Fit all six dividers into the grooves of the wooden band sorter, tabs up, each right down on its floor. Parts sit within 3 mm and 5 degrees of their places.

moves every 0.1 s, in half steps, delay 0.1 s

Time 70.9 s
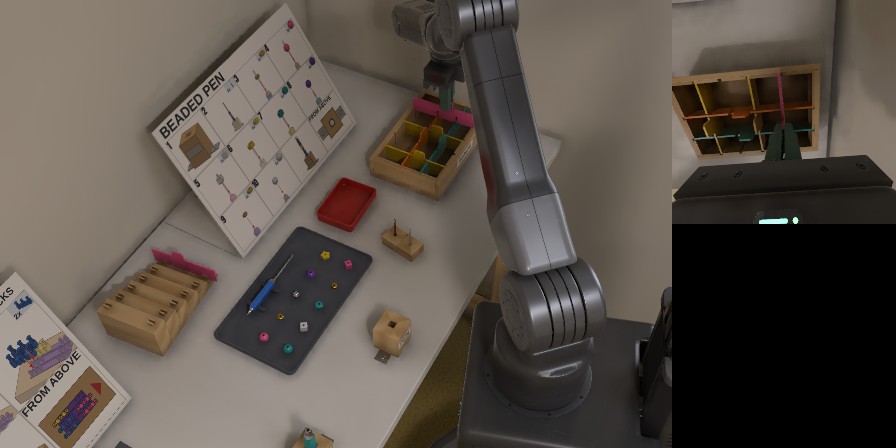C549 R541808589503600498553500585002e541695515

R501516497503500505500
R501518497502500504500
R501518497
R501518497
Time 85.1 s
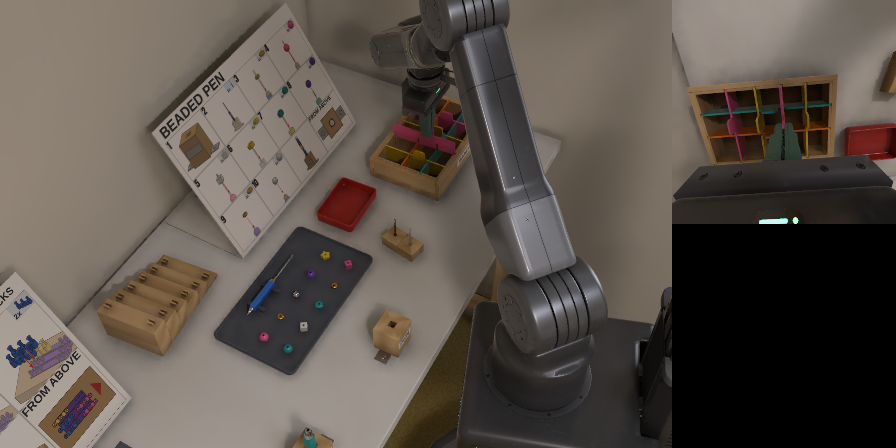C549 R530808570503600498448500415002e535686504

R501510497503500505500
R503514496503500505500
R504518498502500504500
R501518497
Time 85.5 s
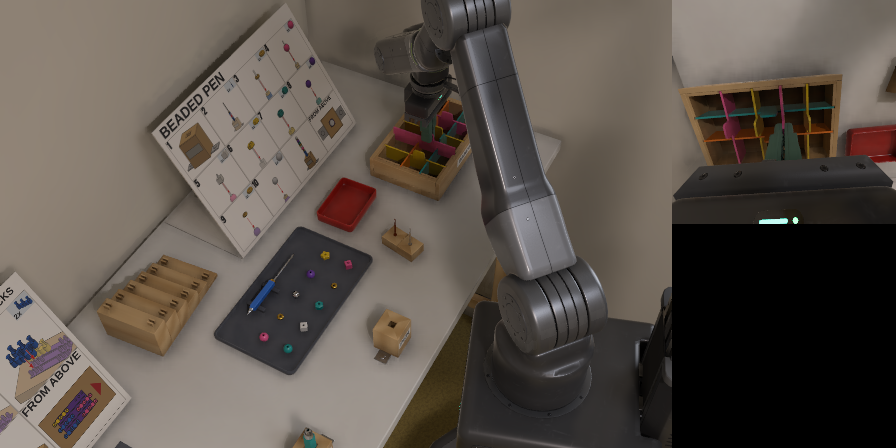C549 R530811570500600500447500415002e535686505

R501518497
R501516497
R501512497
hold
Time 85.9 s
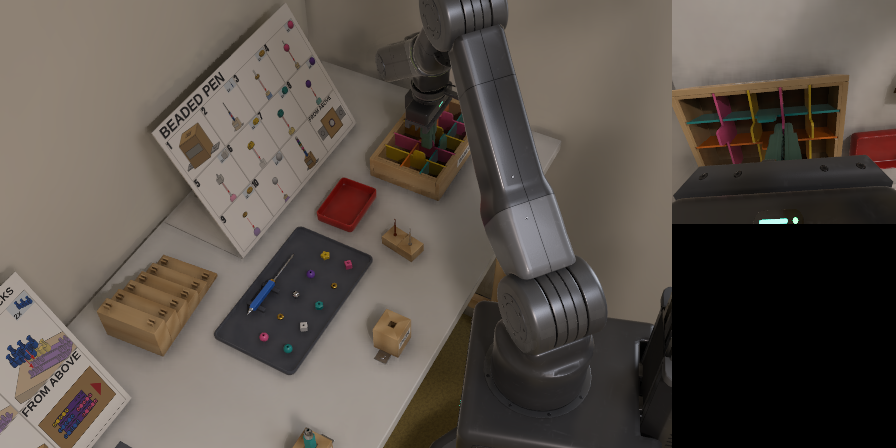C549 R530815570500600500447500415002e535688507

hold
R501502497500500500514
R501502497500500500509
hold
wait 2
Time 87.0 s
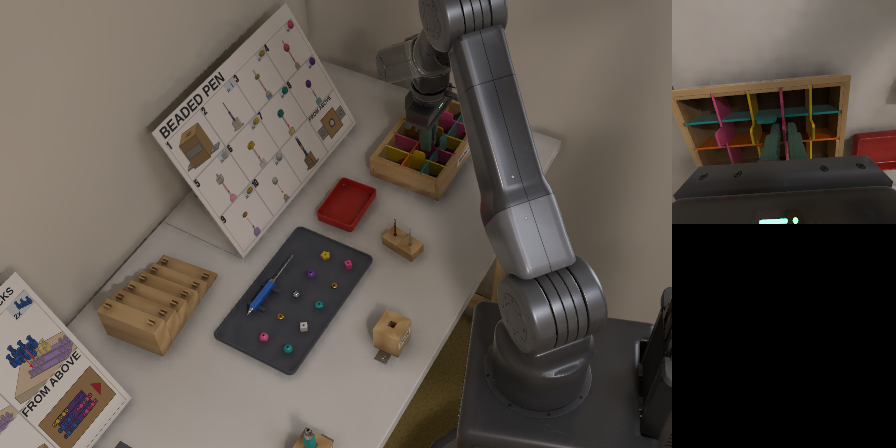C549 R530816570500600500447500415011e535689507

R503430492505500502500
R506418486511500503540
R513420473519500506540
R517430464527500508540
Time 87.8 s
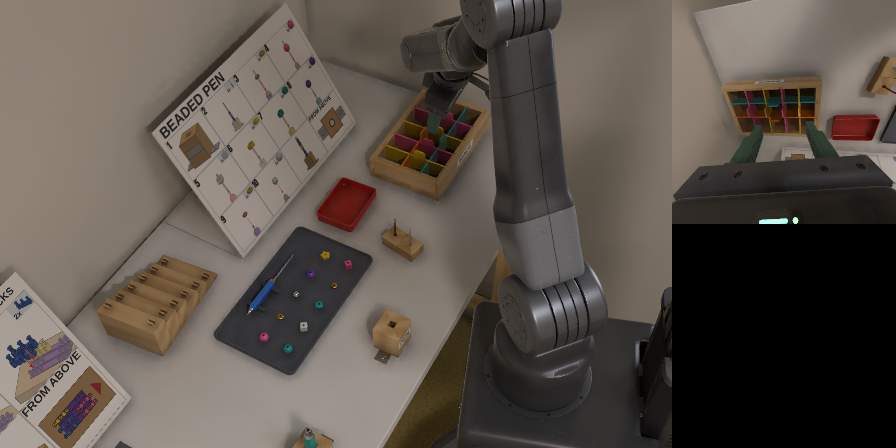C549 R535786559490595529446520418072e545666480

R519444458532500510528
R520446460531500511500
R516454467524500508500
R511466474519500506500
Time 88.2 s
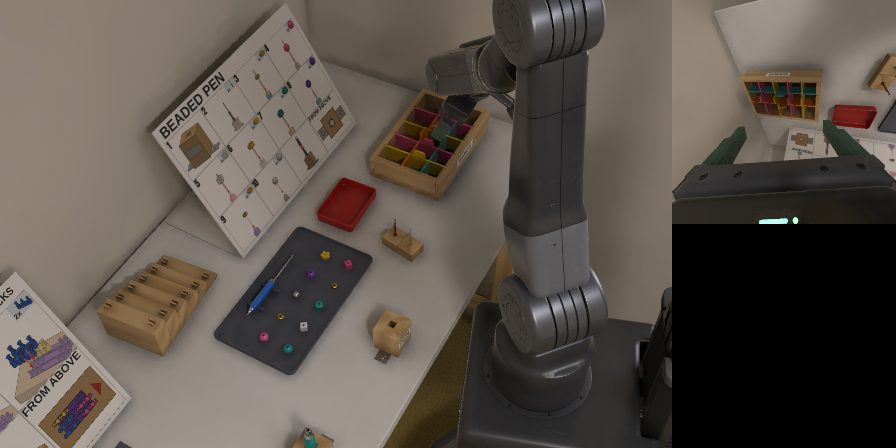C549 R540774551483585551444534424110e552657460

R506482486
R502494495503500501500
hold
hold
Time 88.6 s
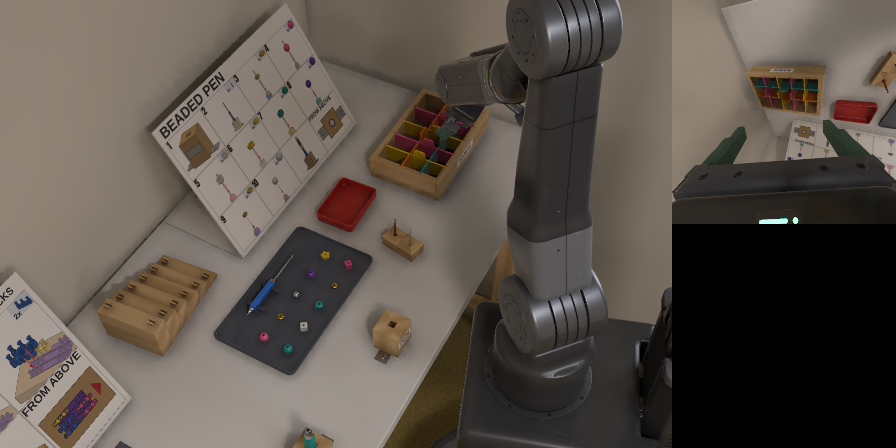C549 R541771548482581556444538427110e555656452

hold
hold
hold
R497500499
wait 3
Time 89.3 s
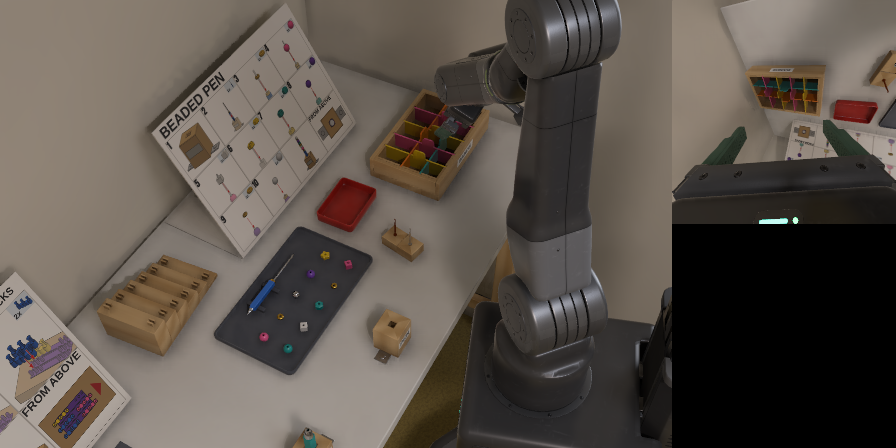C549 R540771548482581556444538427110e554656453

hold
hold
hold
hold
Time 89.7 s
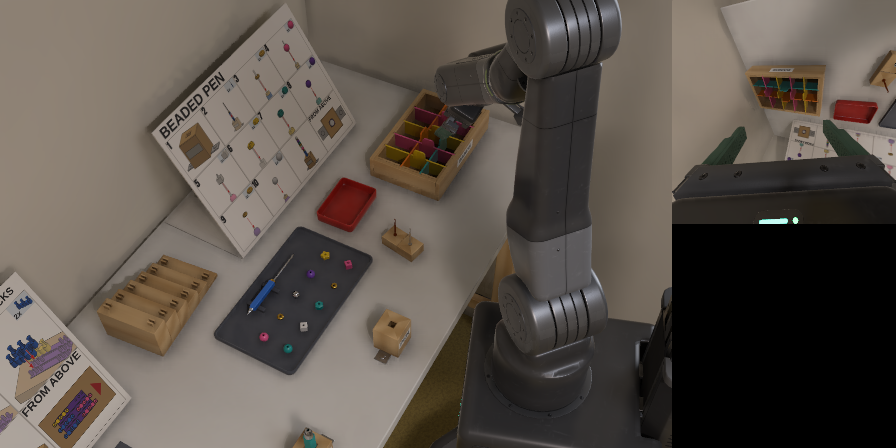C549 R540771548482581556444538427110e554656453

hold
hold
hold
hold
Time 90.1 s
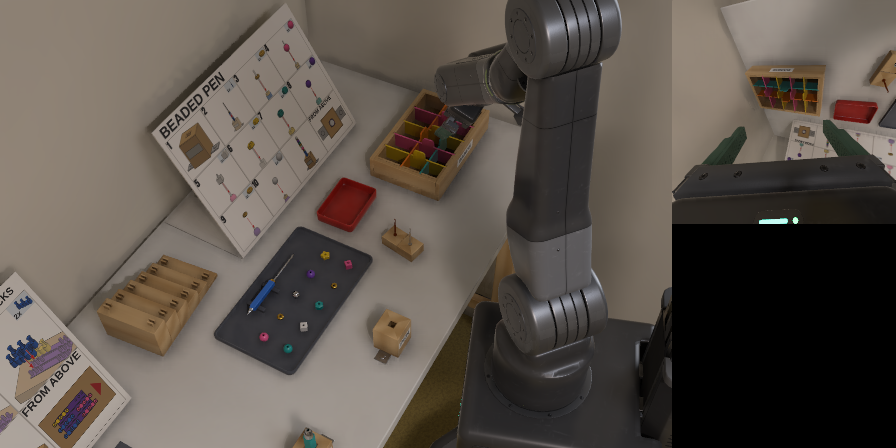C549 R540771548482581556444538427110e554656453

done
